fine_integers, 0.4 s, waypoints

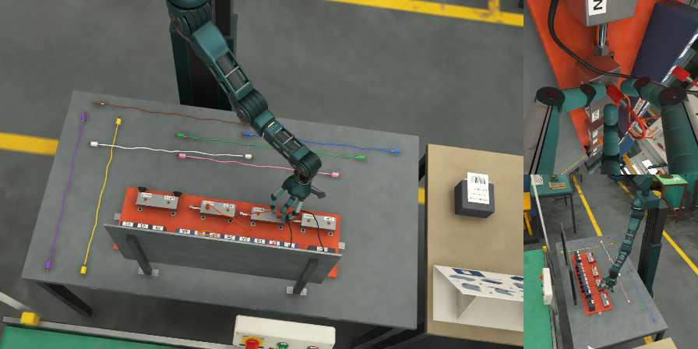R 515 361 66, 60 -35 -72, 62 -37 69, 23, tips 0 -15 150, 19 11 152, -19 11 152. Base. Camera 1169 254 1927, -39 1 -92, -12 99 6
51491,36071,6607,21156,12010,4839,2290,0,-1541,15005,1886,1089,15214,-1911,1103,15238,0,0,0

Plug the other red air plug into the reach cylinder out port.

51555,36046,6790,21606,12316,4756,2983,0,-2808,15438,1796,1079,15198,-1814,1090,15219,-6,0,4
